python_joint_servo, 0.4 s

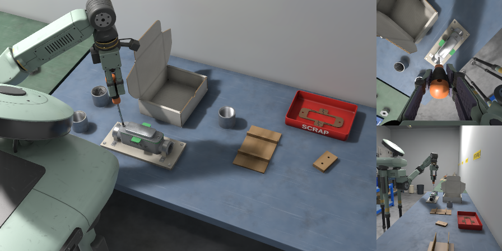R joints -75 115 54 108 51 112 2, 568 72 241, 0 0 -100, -77 -64 1, 31. Torso joints 589. Base. Camera -342 -640 1249, 61 32 -72, 43 -90 -5
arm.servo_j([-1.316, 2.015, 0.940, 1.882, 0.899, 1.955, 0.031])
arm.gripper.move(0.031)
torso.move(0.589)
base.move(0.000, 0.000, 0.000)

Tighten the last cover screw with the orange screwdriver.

arm.servo_j([-1.321, 2.024, 0.946, 1.882, 0.895, 1.942, -0.883])
arm.gripper.move(0.000)
